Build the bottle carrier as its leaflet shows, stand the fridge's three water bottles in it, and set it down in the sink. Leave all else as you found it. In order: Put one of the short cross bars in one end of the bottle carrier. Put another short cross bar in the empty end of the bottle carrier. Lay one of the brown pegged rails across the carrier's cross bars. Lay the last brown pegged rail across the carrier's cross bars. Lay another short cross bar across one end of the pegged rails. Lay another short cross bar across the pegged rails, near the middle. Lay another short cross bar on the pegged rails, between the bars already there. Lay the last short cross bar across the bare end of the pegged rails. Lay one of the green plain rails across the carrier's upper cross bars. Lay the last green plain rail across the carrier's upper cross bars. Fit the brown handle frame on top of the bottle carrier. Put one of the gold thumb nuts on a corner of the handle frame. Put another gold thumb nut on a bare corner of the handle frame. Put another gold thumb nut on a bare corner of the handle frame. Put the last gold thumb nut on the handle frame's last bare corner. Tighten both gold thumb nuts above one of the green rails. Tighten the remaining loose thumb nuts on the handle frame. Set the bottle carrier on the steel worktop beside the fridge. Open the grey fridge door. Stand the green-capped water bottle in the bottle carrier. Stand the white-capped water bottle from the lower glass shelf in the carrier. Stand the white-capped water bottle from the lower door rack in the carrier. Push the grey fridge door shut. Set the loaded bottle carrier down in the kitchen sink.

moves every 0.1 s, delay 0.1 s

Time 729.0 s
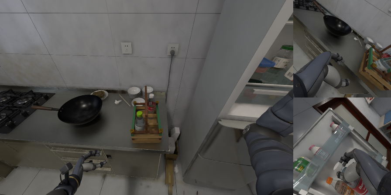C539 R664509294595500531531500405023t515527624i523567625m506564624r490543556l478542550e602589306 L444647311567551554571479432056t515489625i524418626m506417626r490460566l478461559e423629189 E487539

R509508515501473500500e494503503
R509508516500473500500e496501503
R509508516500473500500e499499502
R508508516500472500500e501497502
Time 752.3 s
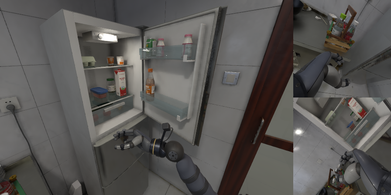C521 R475581341406501465465500594040t515519624i524573625m506574625r490540566l479539560e572635294 L413654275535551578594479472056t515489625i524418626m506417626r490460566l478461559e450636156 E461520

R557509512499488501500i500496500m500496500e521494487
R562510509500491501500t500504500i500496500m500496500e518496483
R564512506t500504500i500496500m500496500e514498478
R564514502500499500500t500504500i500496500m500496500e511500473
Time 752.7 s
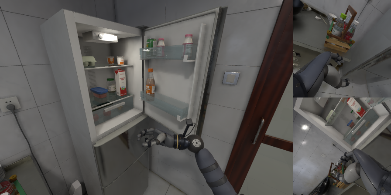C521 R501585346412500453453500588031t515523624i524568625m506569625r490540566l479539560e583632289 L413654275535551578594479472056t515489625i524418626m506417626r490460566l478461559e450636156 E461520

R564515498500502500500t500504500i500496500m500496500e510500470
R563515497500505500500t500504500i500496500m500496500
R563516498500506500500t500504500i500495500m500496500
R563516502499507500500t500504500i500495500m500495500
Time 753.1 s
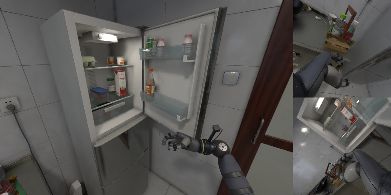C521 R528591346409501457457499591021t515527624i524563625m506564625r490540566l479539560e588632277 L413655275535551578594479472056t515489625i524418626m506417626r490460566l478461559e450636156 E461520

R563516508499508500500t500504500i500495500m500495500
R561515514499510500500t500504500i500496500m500495500
R559514520499512500500t500504500
R557513526499513500500t500504500m500498500
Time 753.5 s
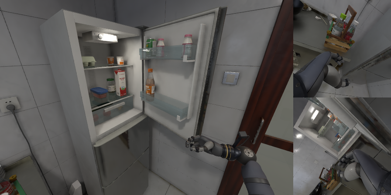C521 R554597351404500470470500596010t515532624i524557625m506558625r490540566l479539560e591630271 L413654275535551578594479472056t515489625i524418626m506417626r490460566l478461559e450636156 E461520

R555513530500514500500t500504500
R553513533500515500500t500503499i500498499m500498499l500500499
R553512535499515500500t500509497i499495498m499495498r500500498l500500498
R552511535499515500500t500503499i500499499m500499499r499500500l500500499
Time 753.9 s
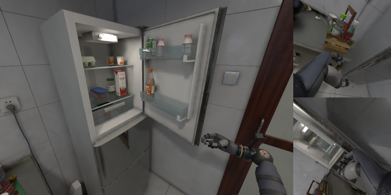C521 R577601365400500491491499600003t516537624i524555625m506555625r490540566l479539559e595627275 L413654275535551578594479472056t515489625i524418626m506417626r490460566l478461559e450636156 E461520

R552512534499515500500t500507498i499497499m500497499r500500498l500500499
R548517532499515500500t501512496i499495499m500495498r500500497l500500497
R543524530499513500500t502514495i499493498m499494497
R522525531499509500500t501508497i499496498m500497498r500500497l501501498
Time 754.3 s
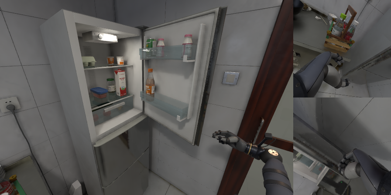C521 R599607380401500512512499599000t515544622i523553624m506552623r490540563l479539557e598621285 L413654275535551578594479472056t515489625i524418626m506417626r490460566l478461559e450636156 E461520

R493520534t499493503i501504501m500505502r500500502l501499503e494497521
R472512537r500501504l500499503e490501521
R466505539499501500500e487500523
R466502540r500500502l500500501e486498526
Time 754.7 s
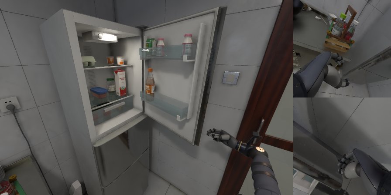C521 R596613395401500517517499599002t515539624i524556625m506556625r490541565l479539558e597619295 L413654275535552578594479472056t515489625i524418626m506417626r490460566l478461559e450636156 E461520

R467501540l500500501
R468501532
R469500520
R472501504
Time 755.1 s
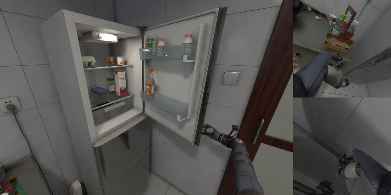C521 R582614409402500518518500598004t515538625i524556625m506556625r490540566l478539559e591618306 L413655275535552578594479472056t515489625i524418626m506417626r490460566l478461559e450636156 E461520

R476500491
R484500488
R493499493
hold
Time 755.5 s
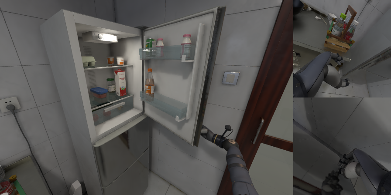C521 R574613408402500518518500598003t515539624i524556625m506557625r490540566l478539559e587623302 L413654275535551578594479472056t515489625i524418626m506417626r490460566l478461559e450636156 E461520

hold
hold
R500500500
hold
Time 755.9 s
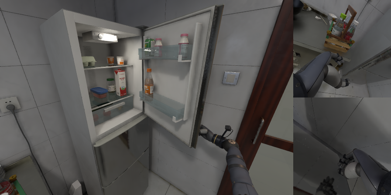C521 R574614407402500518518500598004t514538625i524556625m506557625r490540566l478539559e587624301 L413655275535551578594479472056t515489625i524418626m506417626r490460566l478461559e450636156 E461520

R494500495
R480500484500502500500
R467500474500504500500
R459499469500504500500e490523457
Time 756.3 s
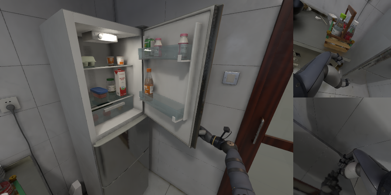C521 R569614403402500520520500598000t515542623i524556625m506557625r490540566l478539559e586626297 L413654275535552578594479472056t515489625i524418626m506417626r490460566l478461559e450636155 E461520

R453499469500503500500t500493501
R453499471500503500500t500493501
R454500475500504500500t500494501
R454500478500504500500t500499500
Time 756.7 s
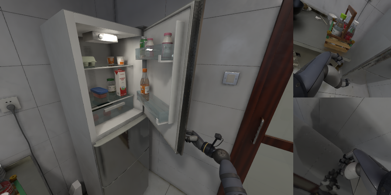C521 R550613391403500526526500597005t515537624i524556625m506557625r490540566l478539559e582635281 L413655275535551578594479472056t515489625i524418626m506417626r490460566l478461559e450636156 E461520

R453500480501504500500t500501500
R451500483501503500500
R449500485500503500500t500501500
R449500488500504500500
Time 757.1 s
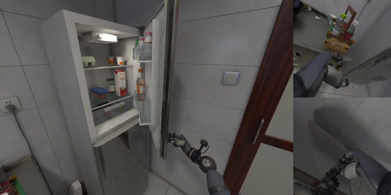C521 R530614383405500531531500595004t515538624i524556625m506557625r490540566l478539559e575640270 L413654275535551578594479472056t515489625i524418626m506417626r490460566l478461559e450636156 E461520

R449500490500504500500e474509493
R449500493500504500500e475507497
R449500495500503500500t500499501e469507500
R449499498500504500500e462508502
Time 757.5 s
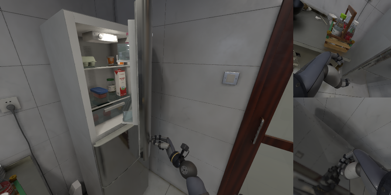C521 R508613379407500537537500593003t515538624i524556625m506557625r490540566l478539559e563643266 L413654275535551578594479472056t515489625i524418626m506417626r490460566l478461559e450636156 E461520

R449500500500504500500e456507502
R450500503500504500500t500498500e450504502
R452501505500504499500e453501503
R456501507500503499500t500499500e460498506
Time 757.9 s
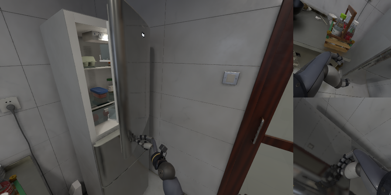C521 R487613380409499542542500591004t515538624i524556625m506557625r490540566l478539559e545646267 L413654275535551578594479472056t515489625i524418626m506417626r490460566l478461559e450636156 E461520

R460501508500503500500e466497507
R464500508500503500500e471496508
R468500508500503499500e474496508
R472500509500503499500e476495508
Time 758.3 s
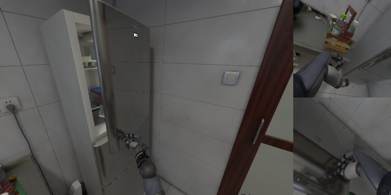C521 R470613383411500546546500589005t515537625i524556625m506557625r490540566l478539559e530645270 L413654275535551578594479472056t515489625i524418626m506417626r490460566l478461559e450636156 E461520

R477500508e479495506
R486500505e487496503
Re495498501
hold
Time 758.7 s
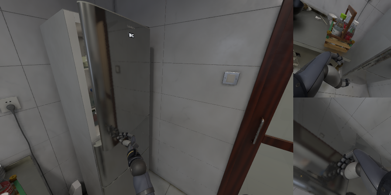C521 R462614386412500548548500588005t515537625i524556625m506557625r490540566l478539559e522643272 L413655275535551578594479472056t515489625i524418626m506417626r490460566l478461559e450636156 E461520

hold
hold
hold
hold
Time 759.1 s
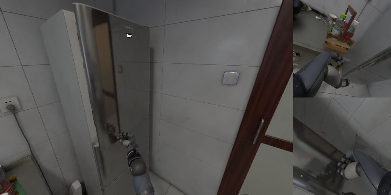C521 R462614386412500548548500588005t515537625i524556625m506557625r490540566l478539559e521643272 L413655275535551578594479472056t515489625i524418626m506417626r490460566l478461559e450636156 E461520

hold
hold
Re504501502
Re514503508
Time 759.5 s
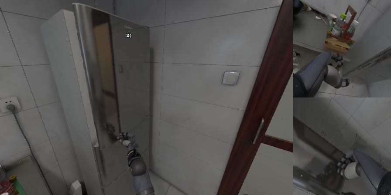C521 R462614386412500548548500588005t515537625i524556625m506557625r490540566l478539559e521643272 L413655275535551578594479472056t515489625i524418626m506417626r490460566l478461559e450636156 E461520

Re522504513
R500500500e526504515
Re527502517
Re528500519
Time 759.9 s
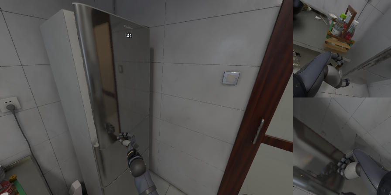C521 R462613386412500548548500588005t515537625i524556625m506557625r490540566l478539559e529644277 L413654275535551578594479472056t515489625i524418626m506417626r490460566l478461559e450636156 E461520

Re529499521
R500500500e530497523
Re530494525
Re531491527
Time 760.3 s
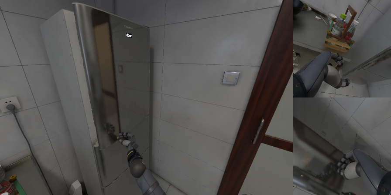C521 R462613386412500548548500588005t515537625i524556625m506557625r490540566l478539559e541644285 L413654275535551578594479472056t515489625i524418626m506417626r490460566l478461559e450636156 E461520

Re531488530
R499499501e524488527
R495498502500501501500e507493517
R489497504500502501500
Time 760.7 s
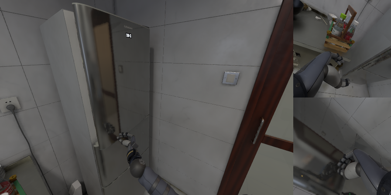C521 R462613386412500548548500588005t515537625i524556625m506557625r490540566l478539559e553640297 L413654275535551578594479472056t515489625i524418626m506417626r490460566l478461559e450636156 E461520

R483496506500503500500
R479495508500504500500
R480496508499504500500e475498507
R483497507e484495511
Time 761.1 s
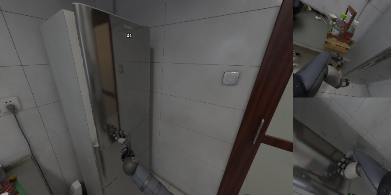C521 R455612389415499553553500585004t515537625i524556625m506557625r490540566l478539559e545639299 L413654275535551578594479472056t515489625i524418626m506417626r490460566l478461559e450636156 E461520

R487498507500501500500e488495509
R490499505e490497505
R491500505
R491500505
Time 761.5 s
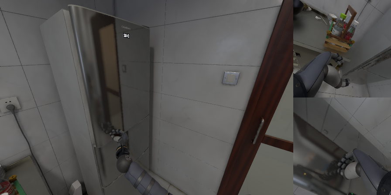C521 R449611391416500554554500584005t515537625i524556625m506557625r490540566l478539559e539638302 L413654275535551578594479472056t515489625i524418626m506417626r490460566l478461559e450636156 E461520

R491500505
R492500504
R492500504
R494499503
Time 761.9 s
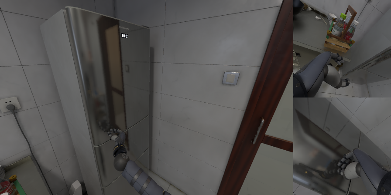C521 R446611393416500554554500584005t515537625i524556625m506557625r490540566l478539559e535637303 L413654275535551578594479472056t515489625i524418626m506417626r490460566l478461559e450636156 E461520

R497500502
hold
hold
hold
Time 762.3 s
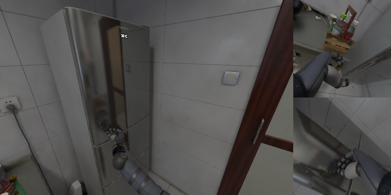C521 R444611394416500554554500584005t515537625i524556625m506557625r490540566l478539559e533636304 L413654275535551578594479472056t515489625i524418626m506417626r490460566l478461559e450636156 E461520

hold
hold
R499500501
R497500502
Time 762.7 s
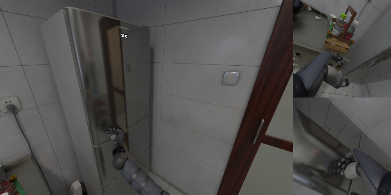C521 R444611394416500554554500584005t515537625i524556625m506557625r490540566l478539559e533636304 L413654275535551578594479472056t515489625i524418626m506417626r490460566l478461559e450636156 E461520

R495500503
R494500503
R495499503
R493500503i500501501
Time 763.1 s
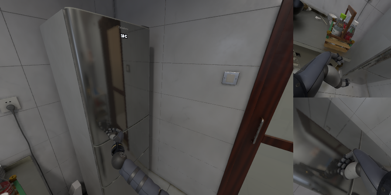C521 R443611396416500554554501584004t515537625i524555625m506557625r490540566l478539559e531636305 L413654275535551578594479472056t515489625i524418626m506417626r490460566l478461559e450636156 E461520

R491500504i500502501
R498501500
R498501499i501505502m501501501
hold
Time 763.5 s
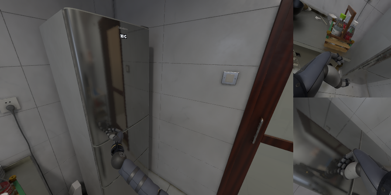C521 R443611396416499554554500584004t515537625i523555625m506556625r490540566l478539559e530636305 L413654275535551578594479472056t515489625i524418626m506417626r490460566l478461559e449636156 E461520

hold
Ri501504501
hold
R499500500
R503500496i501504501m499500500
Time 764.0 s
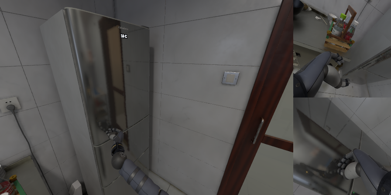C521 R443611395416499554554500584004t515537625i524555625m507556625r490540566l478539559e531636304 L413654275535551578594479472056t515489625i524418626m506417626r490460566l478461559e450636156 E461520

R511500491
R522500484i499500500
R530499478i499498500e531508487
R532499475e534507486 L501499500
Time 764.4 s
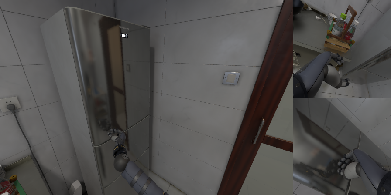C521 R448611391416500554554500584006t515537625i524559626m506556625r490540566l478539559e536638301 L413655275535551578594479472056t515489625i524418626m506417626r490460566l478461559e450636156 E461520

R528499478500500500500e530506486
R520500485i500499499e521504488
R511500491e512502493
hold
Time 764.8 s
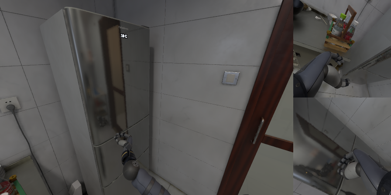C521 R459611383416500554554500584005t515537625i523557626m506556625r490540566l478539559e548640296 L413654275535551578594479472056t515489625i524418626m506417626r490460566l478461559e450636156 E461520

hold
R499500500
hold
L500500499
R500504498499500499500
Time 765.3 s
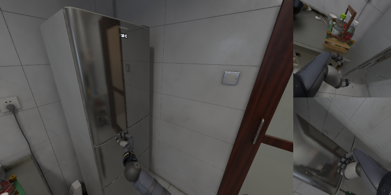C521 R460611382416500554554500584005t515537625i523556625m506556625r490540566l478539559e550641295 L413654275535551578594479472056t515489625i524418626m506417626r490460566l478461559e450636156 E461520

R501512495497498496500e503502494
R503521490494497494500e506503488
R504529485491495491500e509504483 L500500500
R505536479489493489500e511505479
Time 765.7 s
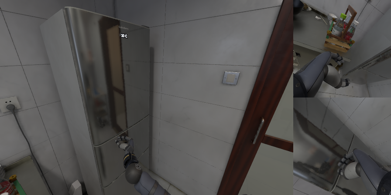C521 R461616379415506552552502585005t515537625i523556625m506556625r490540566l478539559e551641292 L413654275535551578594479472056t515489625i524418626m506417626r490460566l478461559e450636156 E461520

R505541473489491487500e513505475
R506543467488488487500e515504471
R507542461488486487500e516503468
R509539456489484487500e517501467
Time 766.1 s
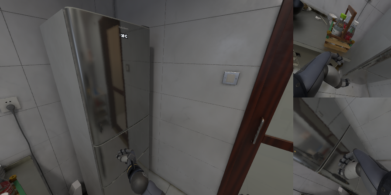C521 R463633368412529537541508591005t515537625i523556625m506556625r490540566l478539559e556643282 L413654275535551578594479472056t515489625i524418626m506417626r490460566l478461559e450636156 E461520

R509534452490482489500e518499467
R509528450492480491500e518497467
R509522452494481493500e517496469
R509515455495482495500e516495472
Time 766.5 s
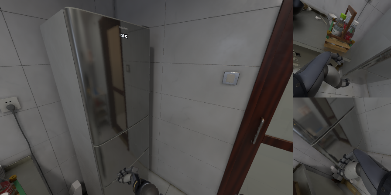C521 R467649347412547509519516597005t515537625i523556625m506556625r490540566l478539559e564643268 L413654275535551578594479472056t515489625i524418626m506417626r490460566l478461559e450636156 E461520

R509510460497483497500e514494475
R508506466498486498500e512494479
R506503474499489499500e509495484
R504501482500492500500e507496489
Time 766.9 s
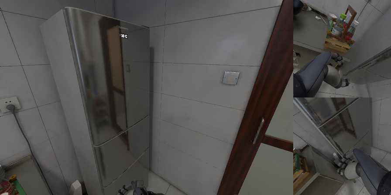C521 R471654329416552486497521598005t515537625i523556625m506556625r490540566l478539559e570641256 L413654275535551578594479472056t515489625i524418626m506417626r490460566l478461559e450636156 E461520

R502500490e504498494
Re502499498
R500500500500499500500
hold
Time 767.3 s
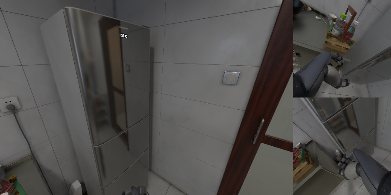C521 R472654323417552480490521597005t515537625i523556625m506556625r490540566l478539559e571640253 L413654275535551578594479472056t515489625i524418626m506417626r490460566l478461559e450636156 E461520

hold
hold
B501500506
B504500516
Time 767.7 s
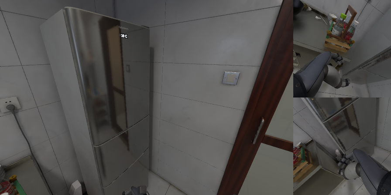C521 R472654323417552480489521597005t515537625i523556625m506556625r490540566l478539559e572640254 L413654275535551578594479472056t515489625i524418626m506417626r490460566l478461559e450636156 E461520

B507500528
B509500538
R498500500 B511500548
L499500499 B514501557
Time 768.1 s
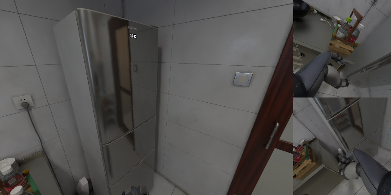C521 R472654323417552480489521597005t515537625i523556625m506556625r490540566l478539559e572640254 L413654275535551578594479472056t515489625i524418626m506417626r490460566l478461559e450636156 E461520

B516501565
B517501571
B518501575
B519501579
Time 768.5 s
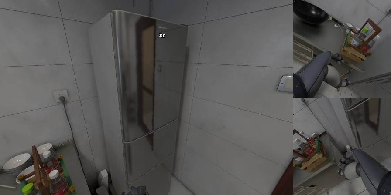C521 R472654323417552480489521597005t515537625i523556625m506556625r490540566l478539559e572640254 L413654274535551578594479472056t515489625i524418626m506417626r490460566l478461559e450636156 E461520

L500500499 B519502581
B519502582
B519502580
B519502576
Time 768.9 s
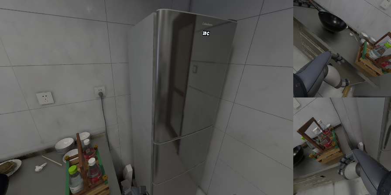C521 R472654323417552480489521597005t515537625i523556625m506556625r490540566l478539559e572640254 L413654274535551578594479472056t515489625i524418626m506417626r490460566l478461559e450636155 E461520

B518501572
B516501567
B514501561
B513501553
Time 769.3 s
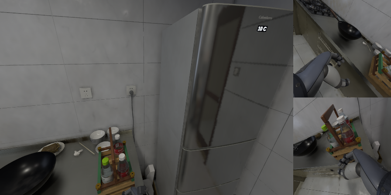C521 R472654323417552480489521597005t515537625i523556625m506556625r490540566l478539559e572640253 L413654274535551578594479472056t515489625i524418626m506417626r490460566l478461559e450636155 E461520

B511501543
L500500501 B508501533
B505501522
B503500511
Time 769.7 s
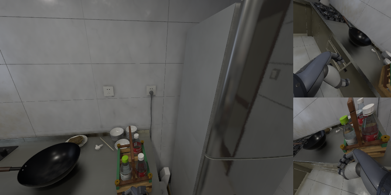C521 R472654323417552480489521597005t515537625i523556625m506556625r490540566l478539559e572640254 L413655274535551578594479472056t515489625i524418626m506417626r490460566l478461559e450636155 E461520

R502500500 L502499500
hold
R501500500
hold
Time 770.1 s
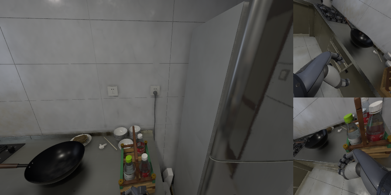C521 R472654324417552480489521597005t515537625i523556625m506556625r490540566l478539559e572640254 L413654275535551578594479472056t515489625i524418626m506417626r490460566l478461559e450636156 E461520

hold
E502500
E514500
E535500
E562499
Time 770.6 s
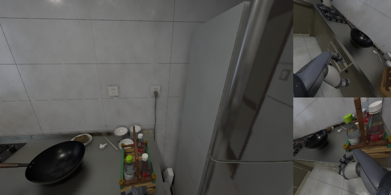C521 R473654324417552481490521597005t515537625i523556625m506556625r490540566l478539559e572640253 L414654276536551578593479470056t515489625i524418626m506417626r490460566l478461559e449636157 E462520

E590499
E616499
E639499
E656499
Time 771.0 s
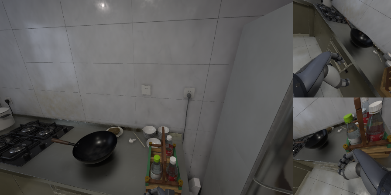C520 R506654328415552509522521595005t515537625i523556625m506556625r490540566l478539559e577640229 L435654302559551562579479442056t515489625i524418626m506417626r490460566l478461559e429636178 E480520

E668498
E675498
E675498
E669499
